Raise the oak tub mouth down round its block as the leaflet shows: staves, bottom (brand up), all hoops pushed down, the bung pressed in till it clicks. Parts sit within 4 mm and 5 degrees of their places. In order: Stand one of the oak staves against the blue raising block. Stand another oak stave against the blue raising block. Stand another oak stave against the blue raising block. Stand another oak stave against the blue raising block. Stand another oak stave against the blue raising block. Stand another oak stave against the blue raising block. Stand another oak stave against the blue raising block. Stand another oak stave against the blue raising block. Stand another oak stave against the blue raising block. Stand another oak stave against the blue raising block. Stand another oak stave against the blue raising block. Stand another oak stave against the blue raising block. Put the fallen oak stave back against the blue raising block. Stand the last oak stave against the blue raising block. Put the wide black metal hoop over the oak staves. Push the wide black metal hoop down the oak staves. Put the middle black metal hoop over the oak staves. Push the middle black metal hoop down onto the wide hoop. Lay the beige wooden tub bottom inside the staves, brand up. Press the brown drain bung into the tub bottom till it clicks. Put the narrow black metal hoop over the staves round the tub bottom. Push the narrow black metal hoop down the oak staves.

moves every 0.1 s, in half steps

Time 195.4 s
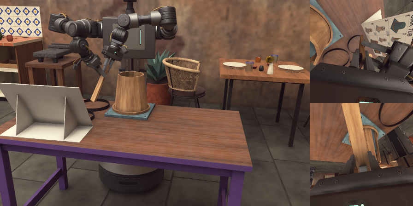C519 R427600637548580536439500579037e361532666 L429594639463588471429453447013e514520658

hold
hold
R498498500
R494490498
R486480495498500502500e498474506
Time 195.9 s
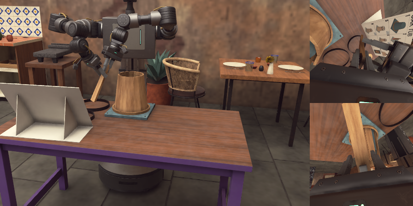C519 R427599636548580536439500579054e361531666 L429594639463588471429453447013e514520658

R470466496494498504500e491452513 L500498502
R458456501489494507500 L502498506500504498500
R451464516481488511500 L504492522501514492500
R449480534475482516500 L509486543501526484500
R448490544472480520500 L515478571502544474500
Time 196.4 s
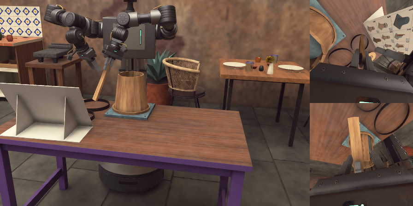C519 R416591639538588529433505574054e354520672 L430592643466591475422458454013e513518659

R448494548474478520500 L519474594505560466500
R450496548474478520500 L522468604507568464500
R452494546474478522500e467456538 L524474602510570469500
R450494546476478524500e479444538 L523498592512564473500
R452494546478478522500e483450537 L518530574512550481500
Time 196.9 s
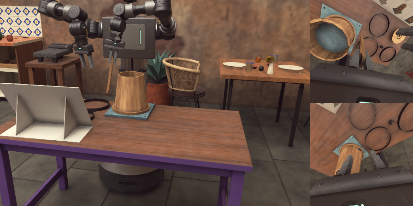C519 R403590652516598511418506557054e344509682 L436587668485599496401485505013e506506665

R457494543480478523500 L511570543509532489500
R459494537484480521500 L504596520504516494500
R472496524491488513500 L502580504e483548485
R485498513495494508500e503480512 L502546500
L502518500
